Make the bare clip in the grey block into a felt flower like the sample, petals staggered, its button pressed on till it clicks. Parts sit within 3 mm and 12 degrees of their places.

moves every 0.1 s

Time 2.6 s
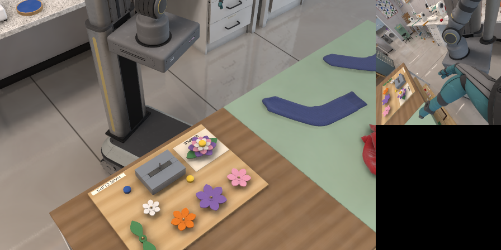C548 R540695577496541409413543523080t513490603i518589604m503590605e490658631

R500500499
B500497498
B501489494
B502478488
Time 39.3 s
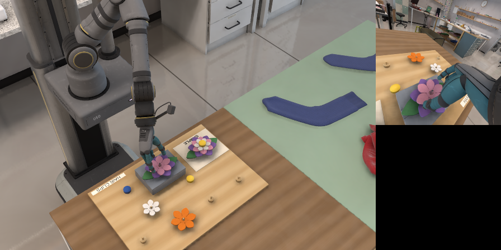C548 R475747438538591483458501409040t513503605i513575606m505537562e453661534

R495488474495529496500t500502500i500496500m500500501
R495494473494532496500t500502500i500497500m500500501
R494500472494533496500
R493506472494534496500t500502500
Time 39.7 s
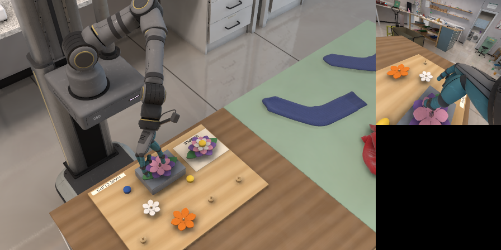C548 R473744429533588465429499429035t513506605i513571606m505537563e467683540

R493511473494534496500t500502500
R494516475494533496500t500499500i500501500
R494520477494533496500t500502500i500496500m500500499
R494522480495529496500t500499500i500500499m500500499
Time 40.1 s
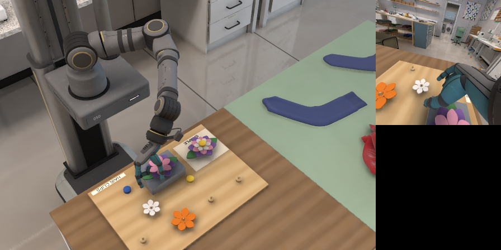C548 R471748421522584451410499457035t512506605i513571606m505537563e474703533

R495521483497520497500m500499500
R496516488498511499500t500505500i500496500m500500499
R497510493t500502499i500500501m500500501
R498504497500501500500t500502500i500497501m500501500
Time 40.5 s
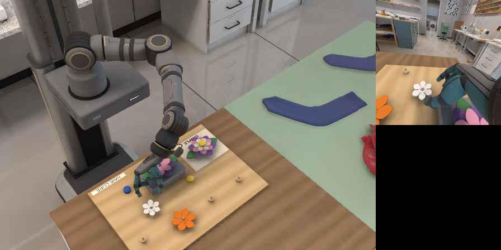C548 R469755415512582443402500479030t513509605i513568605m505536562e474711526

Rt500499500i500502500m500500501
hold
hold
hold
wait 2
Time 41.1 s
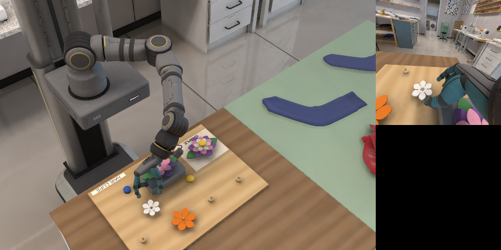C548 R469755415512582444402500479032t512509605i513570605m505536563e474711526

R502504492
R503508484
R504513479
R504515480
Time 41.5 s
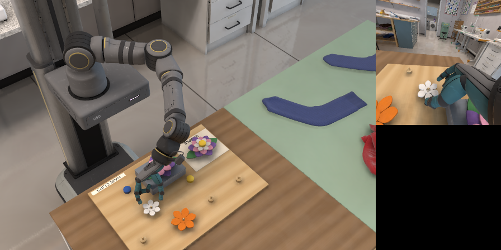C548 R470758410512582444402500479032t512509605i513570605m505536563e474712521

R502514486
R501512492
hold
R500504499
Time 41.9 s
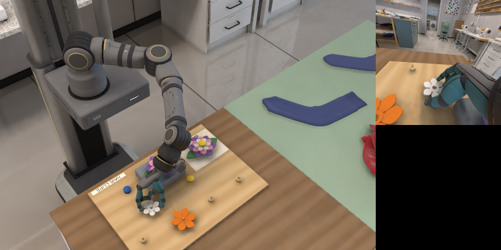C548 R471761408512582444402500479032t512509605i513570605m505536563e474714517

hold
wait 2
Rt500502500i500498500
Rt500504500i500495500
Rt500504500
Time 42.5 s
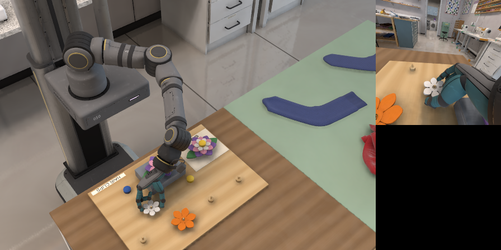C548 R471762408512582444402500479031t513509605i513569605m505536563e474715517

Rt500504500i500495500
Rt500504500i500499500
Rt500504500
Rt500503499i500495499m500500499
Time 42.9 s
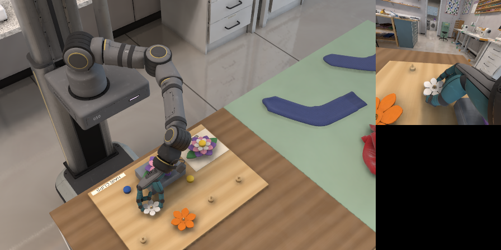C548 R471762408512582444402500479025t513513605i512566606m505536563e474714517

Rt501504499i501493499m500500497
R499499499t500504499i501493499
R499494499t500505500m500500497
R500487499m500500497
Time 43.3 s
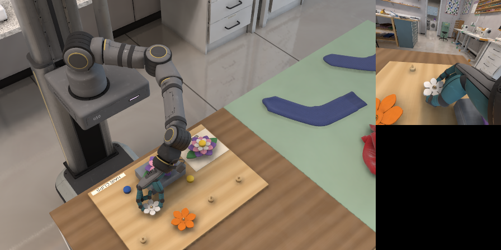C548 R471761407512582444402500479024t513513604i513564605m505536559e474714517

R500477500t500504500i500495500
R500467503500498500500
R502460516500491500500
R504459532500483500500
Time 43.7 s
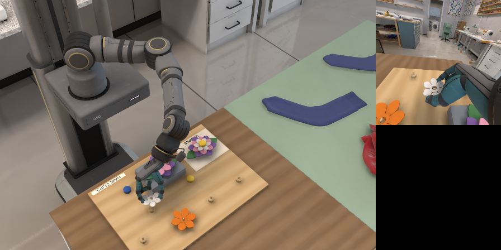C548 R472750410515582444403500474025t513513605i513564605m505536557e474709520

R506470550501476500500
R507484561501472500500
R507497562501473501500
R506504556501477501500
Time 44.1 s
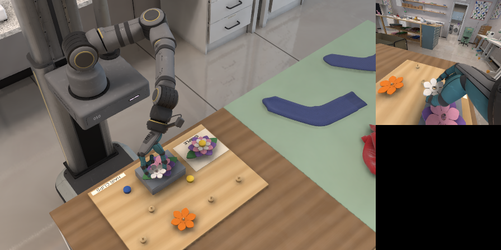C548 R475745430531582452416500446025t513513605i513564606m505536557e471696543

R504508542501485501500
R503509528t501505499i501494499
R502507514m500501499
R501504505500499500500
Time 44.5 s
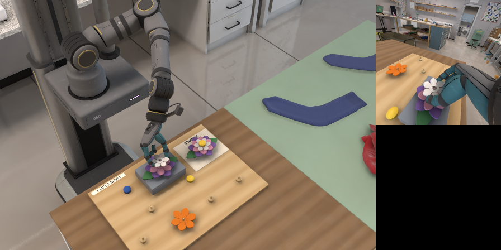C548 R476747440535582456422500438025t513513604i513564605m505537557e465692553

Rt500504500i500496500m500500499
hold
hold
Rm500500501
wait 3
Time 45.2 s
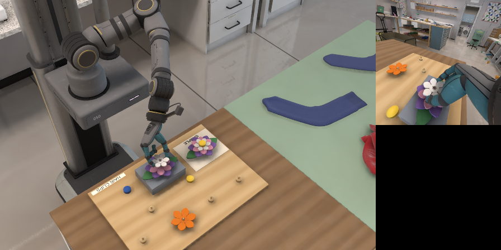C548 R476747440535582456422500437025t513513605i513564606m505537557e465692554

hold
R498502499500501500500
R497504499
R497507499
R498508499500501500500
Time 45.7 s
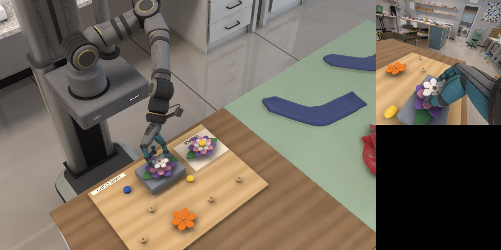C548 R476749440535582455422500438025t513513605i513564606m505537557e465693554

R499508499
R500507499
hold
hold
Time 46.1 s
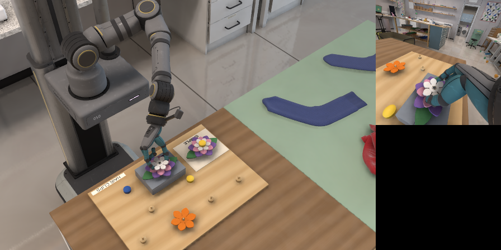C548 R476751440535582455421500438025t513513605i513564606m505537557e466694553

hold
Rt500502500i500498500
R500500500t499500500i499500500
Rt500499500i500501500
Rt500498500i500502500
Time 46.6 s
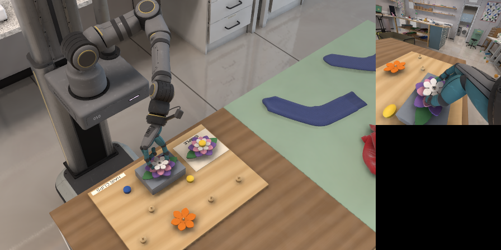C548 R476751440535582455421500438026t513512605i512565606m505537557e466694554

Rt500497500i501503500
Rt499496500i500503500
Rt499491500i500509500m500500502
Rt499491499i500509499m500500504
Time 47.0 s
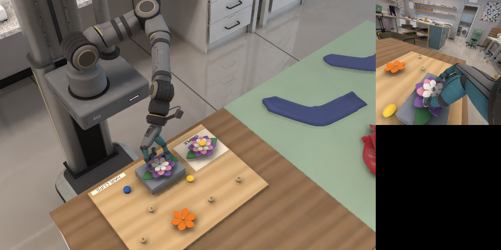C548 R476751440535582455421500438034t514507605i513571606m505537558e466694554

R500497499t499504500i500498500m500500505
R501490498t499505500
R507483497502497502500t500510500i500495500
R519481494507491507500t500504500i500496500
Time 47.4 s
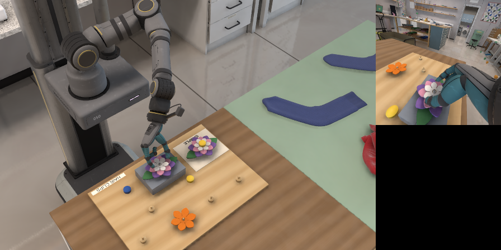C548 R477747440535583457422500437027t513512605i513568606m505537562e465693554

R531486491512486513500t500503500i500496500
R539494489515482516500t500499500i500498500
R541505489516480518500t500505499i500494499m500500498
R538515490516480517500t500502500i500499500m500499500
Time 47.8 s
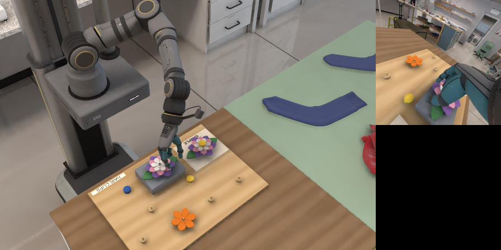C548 R489747437524595478437498422022t513515604i513562605m505537562e468688544

R531521492514483515500t500504499i500496499m500499500
R522521494509489510500t499500500i500501500m500500501
R514517496505494505500
R507510498
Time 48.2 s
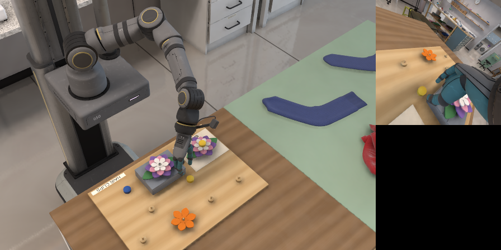C548 R497753436515599491447500415021t512516604i513563605m505536562e471690535

Rt500499500
hold
hold
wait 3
R502507498
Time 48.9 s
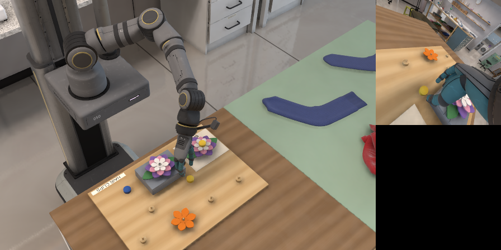C548 R497754436515598491448500415022t512515604i513563605m505537562e471690534

R504515496
R506521494
R505522494
R504519496
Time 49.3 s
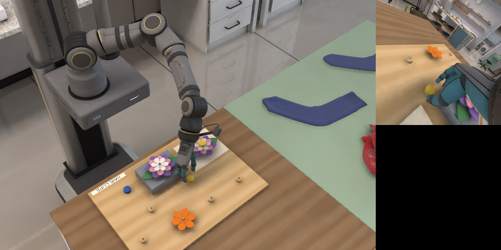C548 R499761434515599491448500415022t512515604i513563605m505537562e472694532

R502515498
hold
hold
R499501500
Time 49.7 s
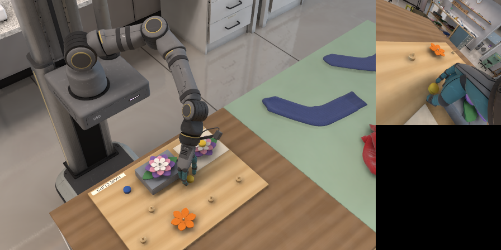C548 R500764434515598491448500415022t512515604i513563605m505537562e473696531

hold
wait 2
Rt500505500i500496500
hold
Ri500496500
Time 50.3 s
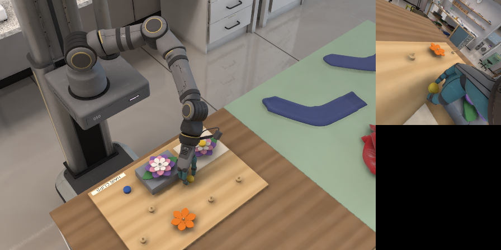C548 R500764434515598491448500415018t513518604i513560605m505537562e473696531

Rt500504500i500496500
Ri500496500
Rt500503500i500496500
Rt500504500i500495500
Rt500504500i500497500
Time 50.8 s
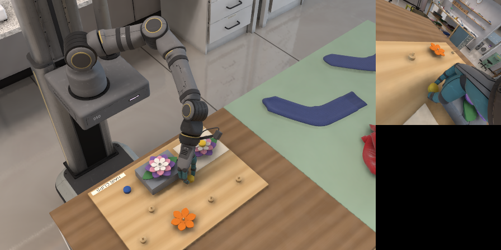C548 R499764434515598491448500415012t513522605i513555606m505537562e473696531

Rt500503499i500497499
Rt501505498i501494498m500500497
R499498499
R499492499t500505499i500495499
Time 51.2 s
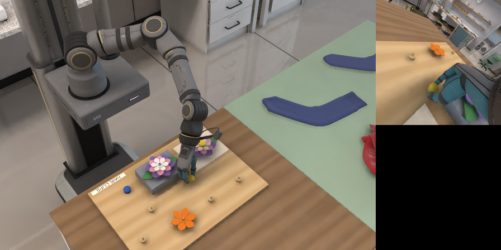C548 R499764434515598491448500415011t513522604i513554605m505537560e473696531

R499485499i500496500m500500497e499497503
R499477499
R496467500
R490456502
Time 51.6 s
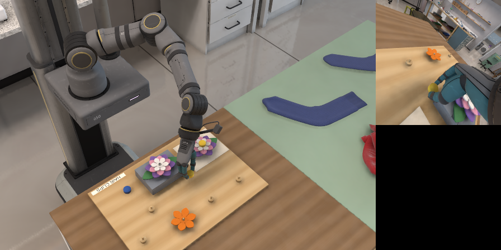C548 R499755434515598491448500415011t513522604i513555606m505537558e472693532

R477455504
R462463508
R451479510
R449493511
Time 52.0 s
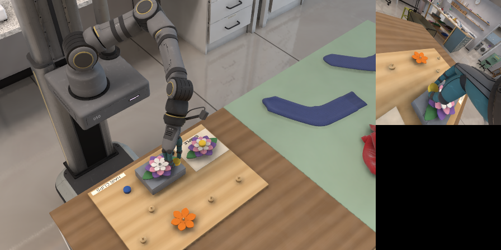C548 R487744437515598491448500415011t513522604i513555606m505537557e468683538

R457503509
R469508506i501494498
R481508504t500505499m500500499
Rt500506499
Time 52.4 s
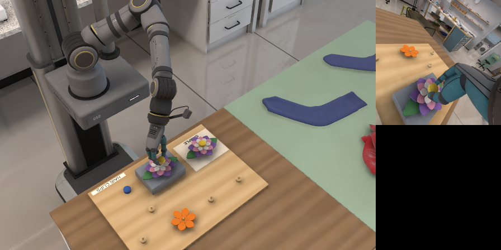C548 R477746439515598491448500415011t513522604i513554605m505537557e465679541

R496502500t500505500
hold
Ri500495499
Rt501506499
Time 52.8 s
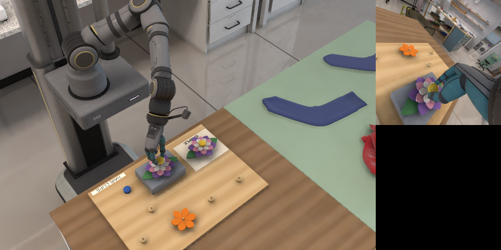C548 R476746440515598491448500415011t512522605i513554605m505537557e465679541

hold
hold
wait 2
R499502498
R499504498
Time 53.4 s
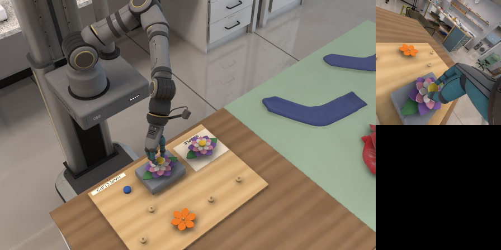C548 R476746440515598491448500415011t513522605i513555606m505537557e465679541

R499506498
R499507498
R499507499
R499506499
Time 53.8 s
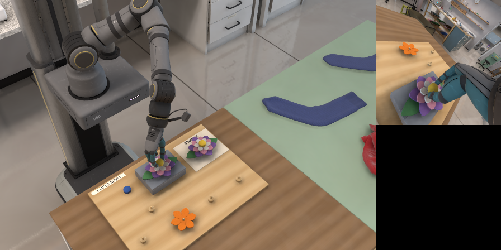C548 R476749439515598491448500415011t513522605i513555606m505537557e465679540

hold
hold
hold
Rt500504499i501496499
R500499499t500501500i500499500
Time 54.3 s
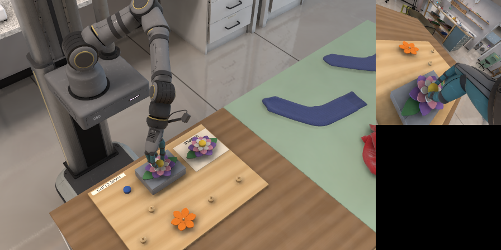C548 R476749439515598491448500415011t513522605i513555606m505537557e466680540

Rt500499500i500501500
Rt500499500i500501500
Rt500498500i500502500
Rt500497500i500503500
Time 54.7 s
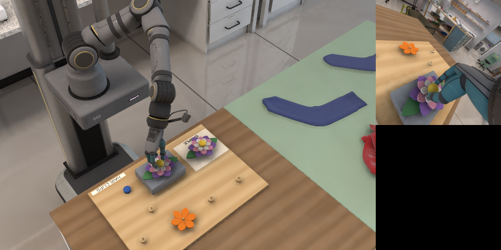C548 R476749439515598491448500415013t512520605i513556606m505537557e466680540

Rt500495500i500506500m500500501
Rt500495500i500507500m500499503
R499497500498501500500m500500504
R500491501494501502500m500500504
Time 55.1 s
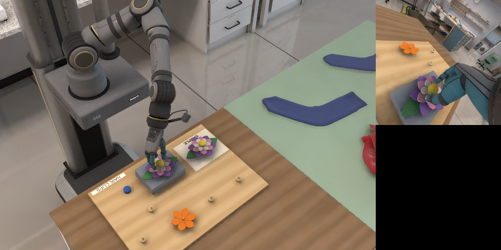C548 R476749439515598491448500415022t512515605i513563606m505536559e466680540

R500488502488502504500
R500489503481503507500m500500502
R501491504476504508500i500499500
R501492505474504509500
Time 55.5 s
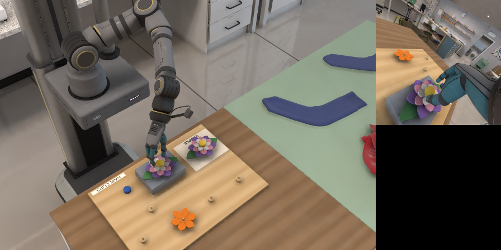C548 R476746440508596472446481418023t512515605i513564606m505536562e466690550

R501494504478503507500
R500496502
R500498500494501502500
hold
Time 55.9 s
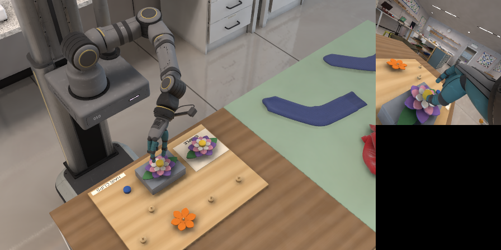C548 R476744440501589454445462425022t512515605i513563606m505536562e465704557

hold
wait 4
R499501499
hold
hold
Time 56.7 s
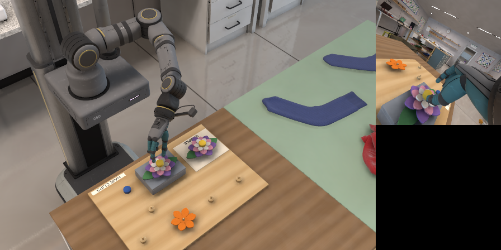C548 R476744440500589454445462426022t512515605i513563606m505536562e465705557

hold
Ri500501500
Rt511505500i500507500m500500504
Rt533521494i502527496m499507523
Rt543539482i505543486m497540542
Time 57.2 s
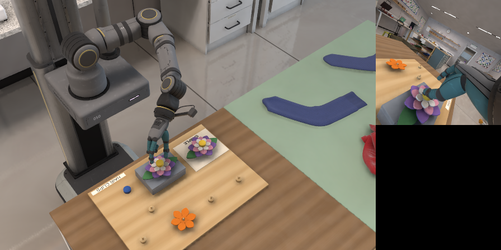C548 R476744440500589454445462426022t526520605i513573606m505536570e465705557

Rt533552468i508543480m498578528
Rt504555462i507527484m499580502
Rt491538472i505512491m500551484
Rt488518488i502505495
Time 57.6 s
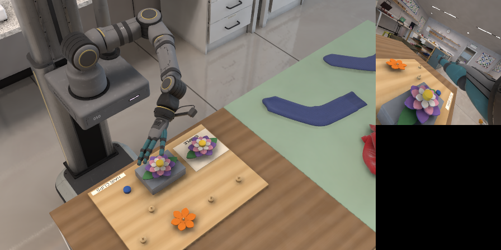C548 R476744440500589454445462426022t553584563i521616586m503622593e465705557

Rt493502501i499496504m501500500
Rt496490508i493472518m500472513
Rt491477511i493444522m500430504
Rt482467507i496436513m501423475
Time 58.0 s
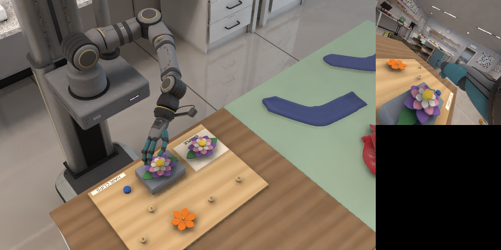C548 R476744440500589454445462426000t543571573i515578607m503571603e465705557

Rt473462497i499451502m502448460
Rt479472494i500473496m502481470
Rt488485495i500489497
Rt495494499i500497499m500499494
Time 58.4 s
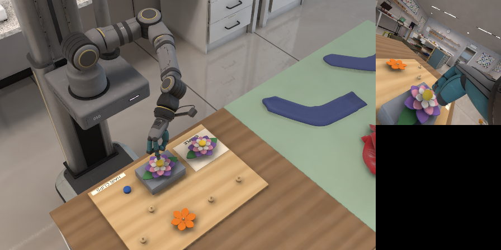C548 R476744440500589454445462426000t520540569i514541605m505537566e465705557

Rt497497499i500499500m500499496
R500502498t498498499
R500504498501500500500
R500506498
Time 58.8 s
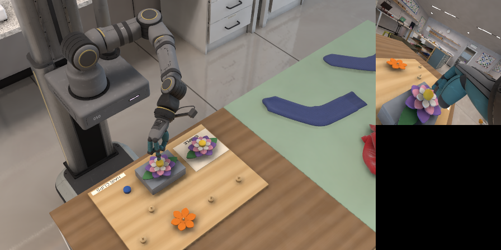C548 R476745440500589454445462426000t518537568i514541605m505536563e466705557

R499506498
R499507499
R499507499
R499507499
